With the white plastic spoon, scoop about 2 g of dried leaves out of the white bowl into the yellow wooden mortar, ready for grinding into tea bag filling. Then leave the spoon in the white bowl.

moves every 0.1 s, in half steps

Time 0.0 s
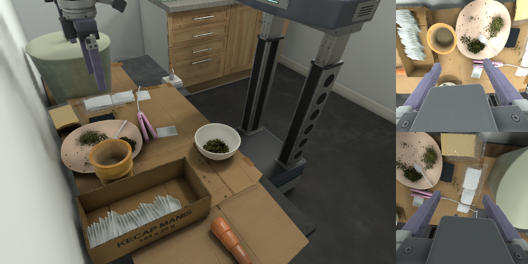C541 R402576453500600500447500585080e423513467 L443576386500600500447500585080e464513399

R501498501500500500460 L501498501
R509498495497516500460 L531498484500496500500
R520496483494538503460 L577498456500488500500
R530496474490554504460 L613496438500482500500
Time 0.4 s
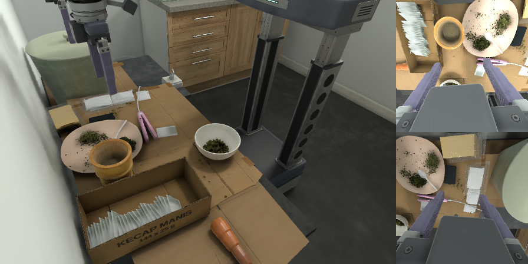C541 R404576450499600498462502593062e425513466 L453576380500600500443500582080e470513396

R533496474489560503460 L623496437500480500500
R532496475489562500466 L623498446500480500500
R532496475489562500500 L620498451500480500500
R532496475487562498500 L622498457500480500500
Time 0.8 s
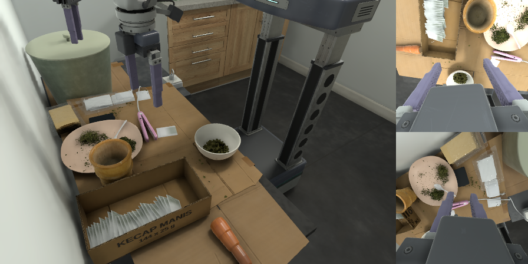C541 R410576445496600491500509600030e433513466 L474576370500600500433500574080e493513387

R532494475487560498500 L621496461499480499500
R532494475486560497500 L624496467499480499500
R533494477486560494500 L621498473500482500500
R532494478485562493500 L619498480500482500500
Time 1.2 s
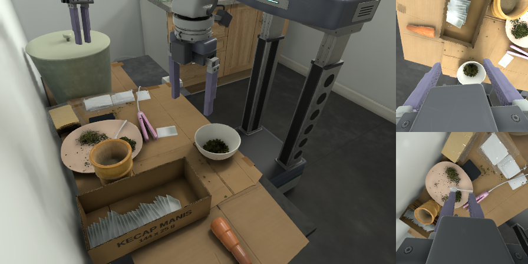C541 R417575440494599485542517589023e440513466 L500576363500600500423499564080e516513382

R532492478485560493500 L619498485499480499500
R532492478486560491500 L619496491499480499500
R533492479485560490500 L617496495500480500500
R533492479483560488500 L615498501500482500500
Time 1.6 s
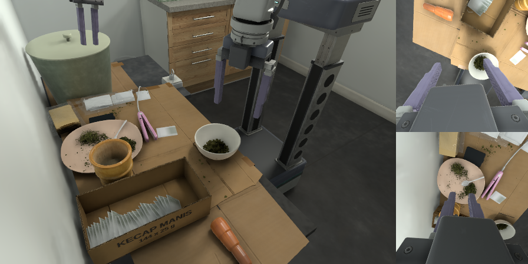C541 R424574435491597477580521557023e448513466 L527576360499600500414499551080e538513382

R531492481483560488500 L613498505499482499500
R531492481483560486500 L610498511500480497500
R533490479482560484500 L609498515500480497500
R533490482482558484500 L604498519500480500500
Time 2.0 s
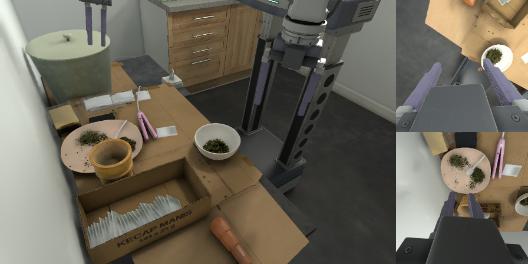C541 R430573431490595470596517521023e455513466 L547576362500600500409500540080e557513385

R533490482483558483500 L603498523500480500500
R533490482482558481500 L600498529500480500500
R531490481483558480500 L598498533500482497500
R524492488488544484500 L594498537500482497500
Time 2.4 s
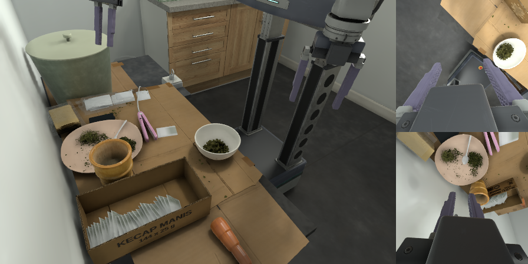C541 R437571427488592463597502474023e462513467 L570576368500600500403500526080e575513392

R511494495493522493500 L591498540499480499500
L585498543500480500500
L584498547500480500500
L560498537501486499500
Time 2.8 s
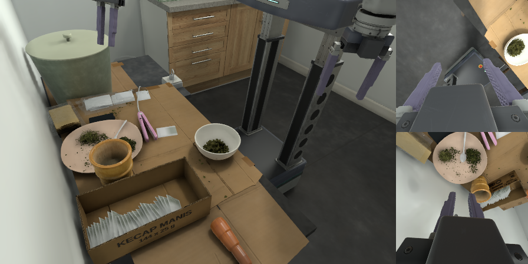C541 R438571426487592462595500469023e464513467 L588576377499600500401499512080e590513401

L529498519
hold
L499498501499500499500
hold
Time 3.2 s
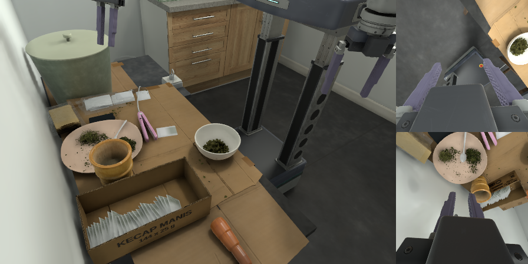C541 R438571426487592462595501470023e464513468 L590576378500600500401500511080e592513403

L499498501
hold
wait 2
R499498504
hold
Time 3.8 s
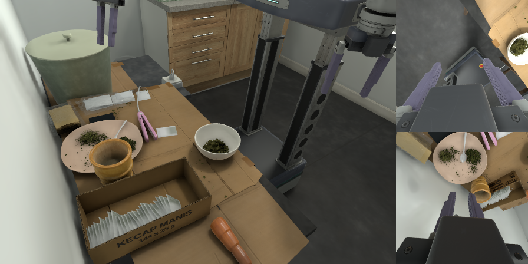C541 R438571427487592462595501470023e464513468 L590576378500600500401500511080e592513403

R499498501
hold
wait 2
R500504503 L499504501
R500514503e499516501 L499514501e500516500
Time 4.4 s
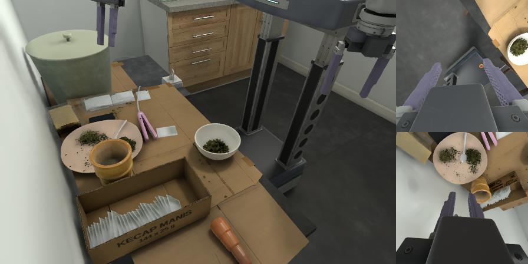C541 R438571426487592462595501470023e464513468 L590576378500600500401500511080e592513403

R499524501e499526501 L501524501e501526499
R500534500e497536500 L501534501e501536499
R500544500e499542499 L499542501e500542500
R500552500e497546497 L499552501e499546499
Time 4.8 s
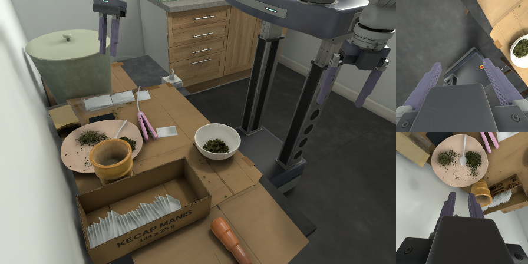C541 R438579426487592462595501470023e464520468 L590584378500600500401500511080e592520403

R499560501e496548493 L499560501e499548499
R500556503e496546496 L500556500e501546499
R501556501e499546499 L500558500e500546497
R500554500e500546500 L501556501e501546499
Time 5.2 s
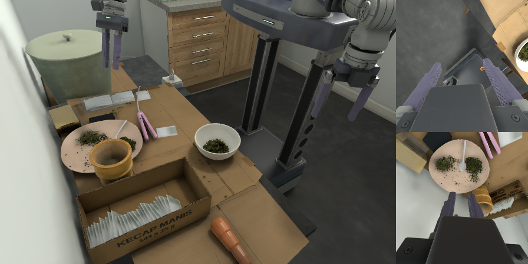C541 R438589426488592464595501470023e463530467 L590594378500600500401500511080e592530403

R500556500e497546497 L500560503e500546500
R499554501e497546500 L499558501e500546500
R499554501e497546500 L499558501e499546499
R499554501e497546500 L500558500e499546499
